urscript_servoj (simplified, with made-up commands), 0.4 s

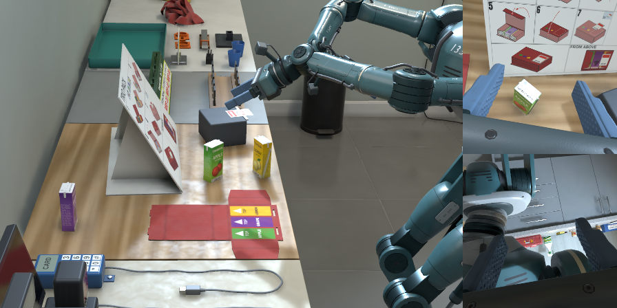R joints 103 19 -108 90 -33 112 -125, 307 -99 186, -80 -24 -55, 29 -96 0, 76. L joints 102 31 -100 85 -126 49 -119, 685 102 232, 81 -18 -55, -21 -98 1, 76. Torso joints 380. Base. Camera 776 1881 932, -5 -90 -43, -100 4 3
right: servoj([1.8037, 0.3304, -1.8926, 1.5725, -0.5742, 1.9614, -2.1897])
right: rq_move(79)
left: servoj([1.7739, 0.5329, -1.7387, 1.4868, -2.2028, 0.8570, -2.0780])
left: rq_move(79)
set_torso([0.380])
set_base([0.000, 0.000, 0.0000])

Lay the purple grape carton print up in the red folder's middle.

right: servoj([1.8032, 0.3288, -1.8924, 1.5696, -0.5754, 1.9618, -2.1896])
left: servoj([1.7728, 0.5331, -1.7389, 1.4845, -2.2016, 0.8549, -2.0798])
set_base([0.030, 0.008, 0.0169])
